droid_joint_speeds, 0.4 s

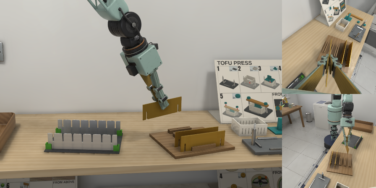R joints 96 52 86 -4 13 3, -93 -1047 162, -7 -49 -87, -99 11 2, 2. Torso joints 227. Base. Camera -1032 -111 553, 72 -64 -26, -66 -75 2

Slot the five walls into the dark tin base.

[-0.01, -0.14, 0.36, 1.14, -0.16, -1.51, 1.00, 0.000, 0.000, 0.000, 0.000]
